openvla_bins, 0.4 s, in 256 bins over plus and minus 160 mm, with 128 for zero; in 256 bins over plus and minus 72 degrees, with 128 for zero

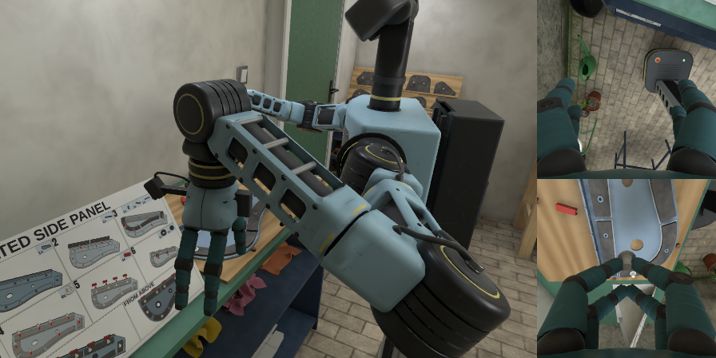R -138 -31 1144, -15 98 16, 88 21 -43, 7, tips 18 -11 131, 19 12 131, -19 6 130, -19 -5 130. L -74 124 527, -5 92 38, 22 -36 91, 112, tips 19 66 131, 19 -66 131, -19 -66 131, -19 66 131. Base. Camera 1444, 5 -92 -38

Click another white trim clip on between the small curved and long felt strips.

66 168 80 128 128 128 0 128 128 128 128 128 128 128 128 128 128 128 128 128 128 128 128 128 128 255 128 128 128 128 128 128 128 128 128 128 128 128 128 128 128
